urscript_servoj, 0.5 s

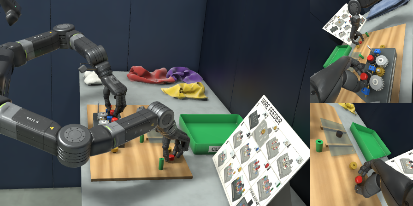R joints 85 30 -66 63 76 -62 -9, 691 -162 27, 0 0 -100, 80 60 0, 35, tips 15 22 124, 24 72 125, 6 72 125, -10 40 66, -22 39 59. L joints 112 43 -97 113 80 -56 33, 498 73 103, 0 0 -100, -73 68 0, 20, tips 15 -28 125, 24 -64 126, 6 -63 125, -10 -43 56, -22 -42 51. Torso joints 181. Base. Camera 340 -1445 762, 19 91 -38, 98 -18 8
servoj([1.4809, 0.5172, -1.1584, 1.1027, 1.3331, -1.0745, -0.1484]) # right
rq_move(162) # right
set_thumb([0.015, 0.022, 0.124]) # right
set_index([0.024, 0.072, 0.125]) # right
set_middle([0.006, 0.072, 0.125]) # right
set_ring([-0.010, 0.040, 0.066]) # right
set_little([-0.022, 0.039, 0.059]) # right
servoj([1.9597, 0.7473, -1.6916, 1.9752, 1.3949, -0.9698, 0.5780]) # left
rq_move(202) # left
set_thumb([0.015, -0.028, 0.125]) # left
set_index([0.024, -0.064, 0.126]) # left
set_middle([0.006, -0.063, 0.125]) # left
set_ring([-0.010, -0.043, 0.056]) # left
set_little([-0.022, -0.042, 0.051]) # left
set_torso([0.181])
set_base([0.000, 0.000, 0.0000])

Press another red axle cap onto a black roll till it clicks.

rq_move(161) # right
set_middle([0.007, 0.072, 0.125]) # right
set_little([-0.021, 0.039, 0.059]) # right
servoj([1.9632, 0.7469, -1.6886, 1.9745, 1.4004, -0.9737, 0.5761]) # left
rq_move(194) # left
set_thumb([0.015, -0.029, 0.125]) # left
set_index([0.023, -0.064, 0.126]) # left
set_middle([0.006, -0.064, 0.125]) # left
set_ring([-0.010, -0.040, 0.064]) # left
set_little([-0.021, -0.039, 0.058]) # left
set_base([0.000, 0.000, 0.0002])
